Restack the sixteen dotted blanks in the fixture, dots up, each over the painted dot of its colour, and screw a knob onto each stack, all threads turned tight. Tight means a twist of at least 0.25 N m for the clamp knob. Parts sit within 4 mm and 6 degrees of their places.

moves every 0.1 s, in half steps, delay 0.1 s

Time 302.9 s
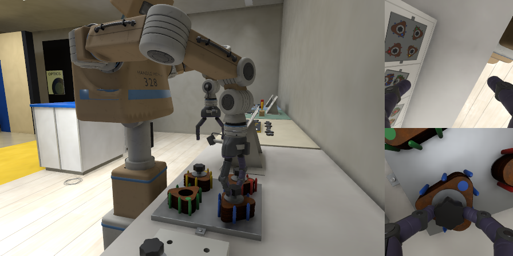C511 R528569391500600500581500559031t500476645i500524646e486477367 L523558503500600500401500489102t500560646i500441647e540459545

R499496503499618498500e502500503
R499496503499614498500t500517494i500475491e503494505
R499498503500602500500t500506499i500491498
R499496503500580500500t500499500i500501500
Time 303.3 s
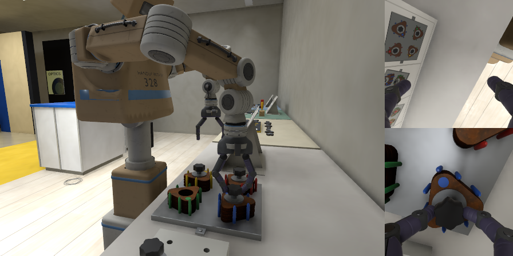C511 R529569391500600500598500481032t500476646i500525646e486477368 L523558503500600500401500489102t500560646i500441647e540459545

R498498501500516500500t500497500i500503500
R498498501500450500500t500495500i500505500
R498496501500410500500t500493500i500507500
R497496502502392499500t500493500i500505500e506476506
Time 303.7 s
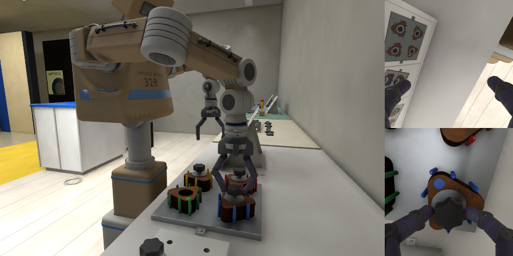C511 R529569391500600500600500501042t500470646i500530646e486476368 L523558503500600500401500489102t500560646i500441647e540459545

R497498502502386499500t500496500
R497496499499384498500t500499500
R497496499499386498500
R498496501500388500500
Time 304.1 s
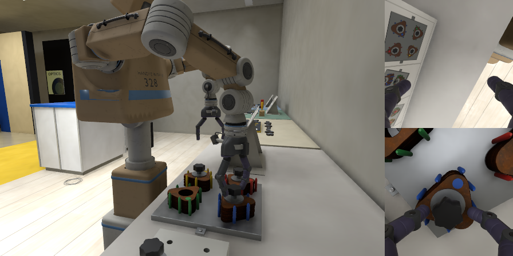C511 R529569391501600500566499575049t500467646i500532646e487472369 L523558503500600500401500489102t500560646i500441647e540459545

R497498502500388500500e509476513
R498498501500386500500
R498496501500388500500e505492508
R497496502500388500500e502508503
